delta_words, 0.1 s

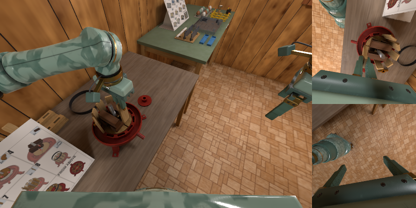R 375 307 234, -1 100 1, 72 0 69, 110. L -125 359 272, -1 100 1, -86 -1 50, 9. Base. Camera 630, 0 80 60, 100 0 0

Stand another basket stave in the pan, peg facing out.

R right 0 L right 6 down 25 tipaway 0 close 9
